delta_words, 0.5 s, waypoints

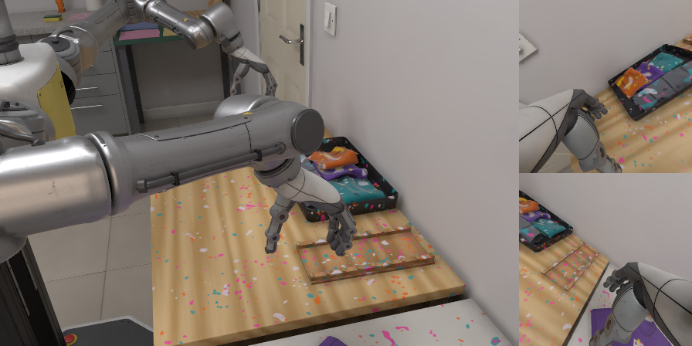R 51 445 565, -15 99 1, 97 14 22, 89, tips 10 -2 134, 25 103 136, 7 103 136, -11 104 132. L -41 454 1241, -15 98 -11, -96 -17 -22, 89, tips 10 2 134, 25 -104 136, 7 -103 135, -12 -104 132. Base. Camera 1427, -2 49 87, 100 4 0

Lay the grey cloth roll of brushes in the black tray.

done
